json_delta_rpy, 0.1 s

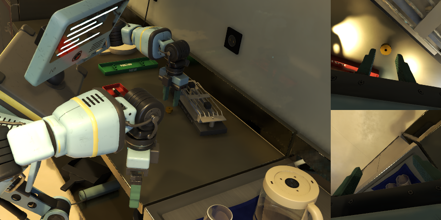R 424 -338 211, 0 0 -100, 0 100 0, 110. L 536 322 58, 0 0 -100, 69 -72 0, 44. Base. Camera 415 -1079 881, 6 85 -53, 99 -1 11

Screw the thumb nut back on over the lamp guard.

{"left": {"position": {"x": -0.3, "y": -0.2, "z": -5.3}}}
